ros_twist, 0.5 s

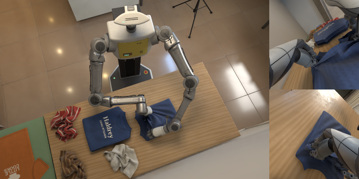R 529 -1 847, 5 -37 -93, -12 92 -37, 0, tips 16 38 134, 26 53 135, 7 53 136, -11 52 131. L 707 23 847, 5 -37 -93, -13 92 -37, 0, tips 18 -45 134, 25 -60 135, 7 -59 136, -11 -55 131. Base. Camera 864 -143 2459, -32 7 -94, 20 98 0

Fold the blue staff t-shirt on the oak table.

right_twist: {linear: {x: 0.000, y: -0.001, z: 0.000}, angular: {x: 0.00, y: 0.00, z: 0.00}}
right_gripper: {position: 0.024}
right_thumb: {thumb_x: -0.005, thumb_y: -0.043, thumb_z: 0.009}
right_index: {index_x: 0.002, index_y: 0.044, index_z: 0.005}
right_middle: {middle_x: -0.001, middle_y: 0.036, middle_z: 0.003}
right_ring: {ring_x: 0.000, ring_y: 0.028, ring_z: 0.000}
left_twist: {linear: {x: 0.000, y: -0.001, z: -0.001}, angular: {x: 0.00, y: 0.00, z: 0.00}}
left_gripper: {position: 0.024}
left_thumb: {thumb_x: -0.008, thumb_y: 0.055, thumb_z: 0.008}
left_index: {index_x: 0.002, index_y: -0.030, index_z: 0.004}
left_middle: {middle_x: 0.001, middle_y: -0.029, middle_z: 0.002}
left_ring: {ring_x: 0.000, ring_y: -0.022, ring_z: -0.001}
cmd_vel: {linear: {x: 0.000, y: 0.000}, angular: {z: 0.000}}
